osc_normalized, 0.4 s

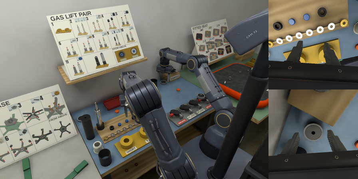R 636 -358 798, 0 0 -100, -90 -43 0, 65. L 430 127 873, 0 0 -100, -47 -88 0, 48. Base. Camera -136 539 1507, 65 -51 -56, -63 -77 -4

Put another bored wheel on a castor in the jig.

[0.001, 0.000, -0.055, 0.000, 0.000, 0.000, -0.18, 0.000, 0.000, 0.000, 0.000, 0.000, 0.000, 0.13, 0.000, 0.000, 0.000]
